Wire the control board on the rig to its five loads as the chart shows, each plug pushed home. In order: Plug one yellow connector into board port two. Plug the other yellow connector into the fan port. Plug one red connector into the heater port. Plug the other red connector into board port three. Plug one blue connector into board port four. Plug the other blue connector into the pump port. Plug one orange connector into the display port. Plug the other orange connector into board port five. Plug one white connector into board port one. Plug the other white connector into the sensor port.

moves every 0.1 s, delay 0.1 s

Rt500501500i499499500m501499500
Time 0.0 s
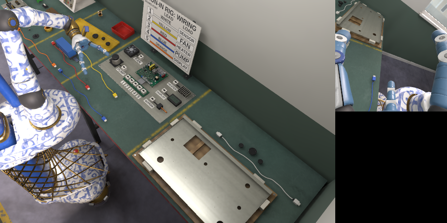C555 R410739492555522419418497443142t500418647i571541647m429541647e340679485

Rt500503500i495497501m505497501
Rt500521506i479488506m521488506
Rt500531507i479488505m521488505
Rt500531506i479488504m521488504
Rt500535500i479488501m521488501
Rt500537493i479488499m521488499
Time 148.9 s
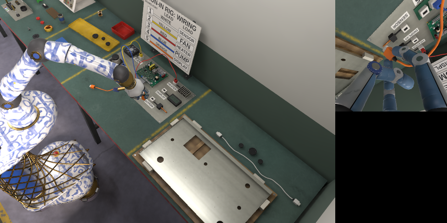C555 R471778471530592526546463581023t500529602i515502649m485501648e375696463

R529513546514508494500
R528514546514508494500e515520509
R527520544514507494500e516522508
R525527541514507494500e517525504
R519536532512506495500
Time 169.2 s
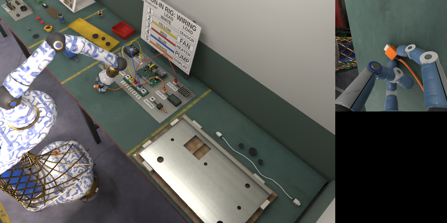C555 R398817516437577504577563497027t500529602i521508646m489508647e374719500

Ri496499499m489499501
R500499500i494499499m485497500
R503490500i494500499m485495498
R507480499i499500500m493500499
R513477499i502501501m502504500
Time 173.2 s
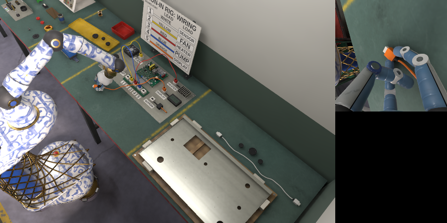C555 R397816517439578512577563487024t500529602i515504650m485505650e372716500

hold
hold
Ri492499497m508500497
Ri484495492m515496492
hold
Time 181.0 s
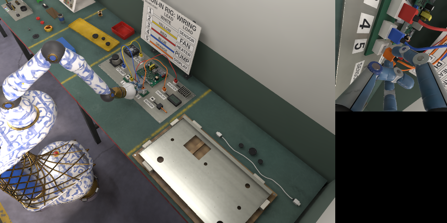C555 R464809504559555559546417532023t500529602i515502648m486503648e382706471

R501502504490500501500
R500503503491499496500
R498504501496500492500
R496505500502500490500
R497506498507500490500
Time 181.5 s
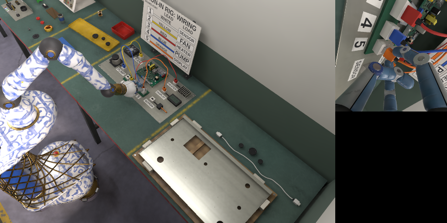C555 R464809505560560553543420541023t500529603i515503648m485504648e379704475

R499506497510500493500
R501505497510500499500
R502504498508499505500
R503503499503499509500
R504502501497500511500e498494491
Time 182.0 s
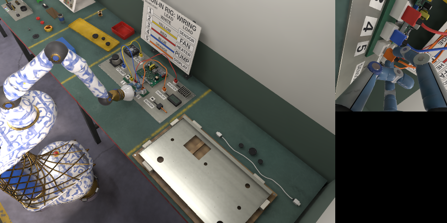C555 R463810504564547561538412529023t500529602i515504648m485504648e383709474

R504501503492500510500e494491497
R503502503490500507500
R500503502494500500500
R498504501499500493500
R498504500501500493500
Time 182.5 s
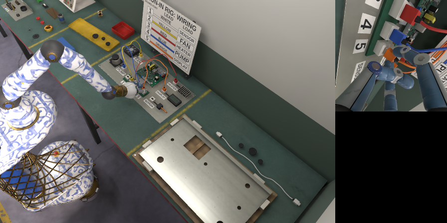C555 R464809505558559556547420536023t500529603i515504648m485504648e381706473

R499504500
hold
hold
R501504499503500503500
R501504498504500506500
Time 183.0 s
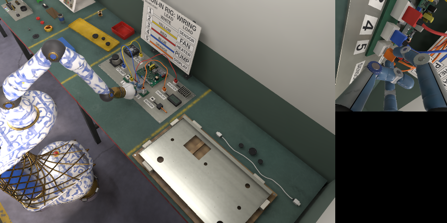C555 R463810505561554557542416535024t500529602i515504648m485504648e381707474

R502503499499500507500
R502502502493500506500
R501502503491500503500
R500503502493500498500
R498505501499500494500
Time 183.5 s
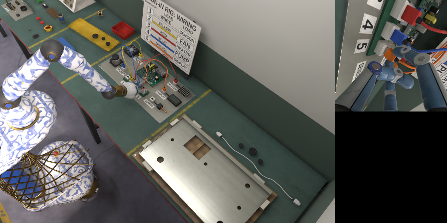C555 R464810505557561555548421538024t500529603i515504648m485504648e380705473

R498506500504500492500
R498506498507500491500
R498506497508500493500
R499506498507500497500
R501504499504500501500
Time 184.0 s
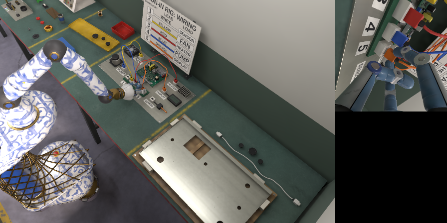C555 R463810504564549559537413533024t500529603i515505648m485505648e382709475

R502503501499500506500
R503502502495500509500
R503502503492500509500
R503502503490500508500
R502502502492500505500
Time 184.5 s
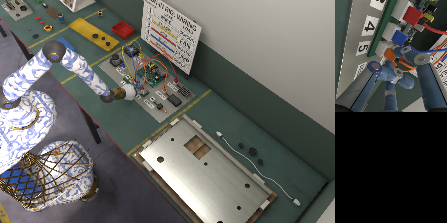C555 R463810504560556558544417535024t500529602i515505648m485505648e381707474

R501503501496500501500
R499504500502500496500
R498505499505500493500
R498505499506500493500
R499505499505500495500
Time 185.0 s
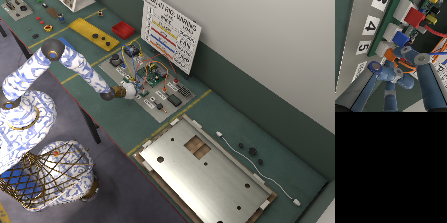C555 R463811504561556556543417537024t500529603i515505648m485504648e381707475

R500504500501500500500
R501502501498500503500
R501502501497500503500
hold
R501503501
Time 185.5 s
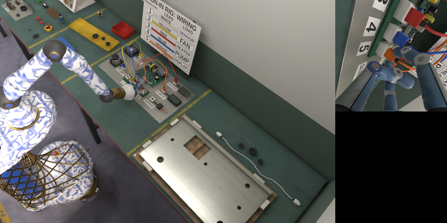C555 R463811504562554557541416535024t500529603i515505648m485504648e381708475

hold
hold
hold
R501502502497500504500e498496497
R502502503494500507500
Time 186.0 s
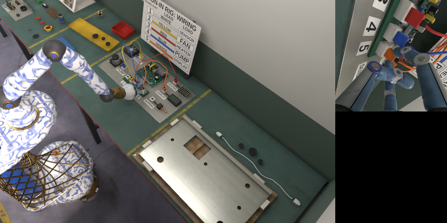C555 R463811504561555557541416536024t500529602i515505648m485504648e381708476

R502502503494500506500
R501503502498501502500
R500504501503500498500
R499505499506500494500
R498505499506500493500
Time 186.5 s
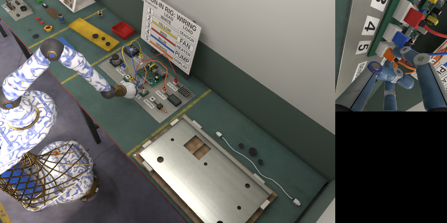C555 R463810505559559555545420538023t500529602i514504648m485503648e380706475

R499505499504500495500
R500504500501500499500
R501503501498500503500
R501503501497500503500
hold
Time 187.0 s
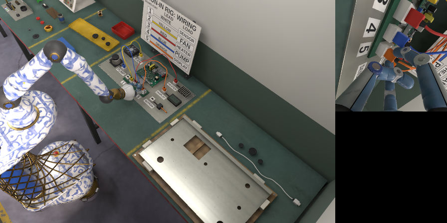C555 R463811504562553558541415534023t500529603i514505648m485504648e382708475

hold
R501500501
R501497501
R501497501
hold
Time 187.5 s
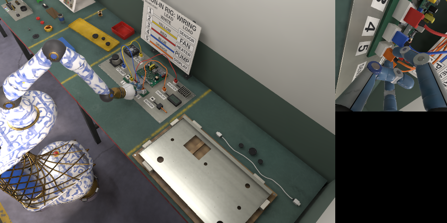C555 R463810505561555557542416535023t500529602i514503648m485502648e381707475

hold
hold
Ri504503500m496503500
Ri507504500m493504500
Ri509506500m490506500
Ri510506501m493504501
